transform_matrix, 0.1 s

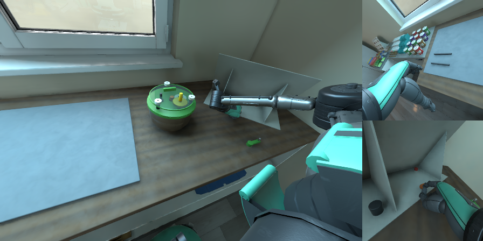R 433 -608 9, 29 -38 -88, -52 -83 19, 0, tips 33 78 95, 28 110 121, 5 40 64, -10 38 59, -22 38 54. L 389 428 212, 0 0 -100, -86 -51 0, 96, tips 15 12 123, 21 -106 124, 4 -106 125, -13 -107 122, -28 -104 102. Base. Head -35 35. Camera 161 -50 448, 54 -47 -70, -56 -82 12
right matrix: 0.802 -0.524 0.288 0.433 -0.406 -0.831 -0.381 -0.608 0.439 0.189 -0.879 0.009; gripper: 0.000; thumb: 0.033 0.078 0.095; index: 0.028 0.110 0.121; middle: 0.005 0.040 0.064; ring: -0.010 0.038 0.059; little: -0.022 0.038 0.054
left matrix: 0.505 -0.863 0.000 0.389 -0.863 -0.505 -0.004 0.428 0.003 0.002 -1.000 0.212; gripper: 0.096; thumb: 0.015 0.012 0.123; index: 0.021 -0.106 0.124; middle: 0.004 -0.106 0.125; ring: -0.013 -0.107 0.122; little: -0.028 -0.104 0.102
base: 0.000 0.000 0.000
head: -0.605 0.610

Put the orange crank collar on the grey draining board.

right matrix: 0.802 -0.523 0.288 0.433 -0.405 -0.831 -0.381 -0.614 0.439 0.189 -0.878 0.009
